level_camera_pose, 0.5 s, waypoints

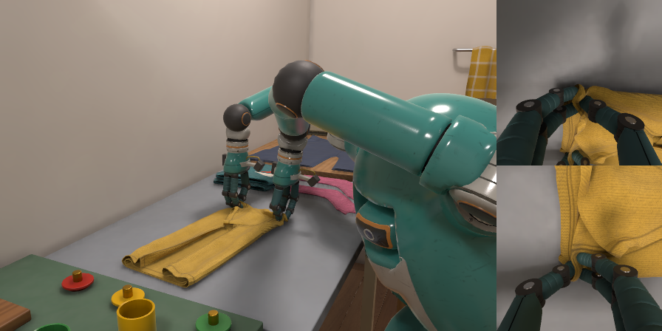R -30 403 1105, 0 100 -1, -55 -1 -84, 0, tips 0 -9 146, 12 5 146, -12 5 146. L 81 405 1024, -11 99 10, -56 2 -83, 0, tips 0 8 144, 12 -9 146, -12 -6 147. Base. Camera 425, 0 26 97, 100 1 0
R492601526500600499445499416000t500500500i500500500m500500500 L520601506489599510444502417000t500500500i500500500m500500500 B500500500

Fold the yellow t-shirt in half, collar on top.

R487593520500600499444499417000t500530481i500479489m500478488 L515594498490599510444502417000t500474484i500521489m500524487
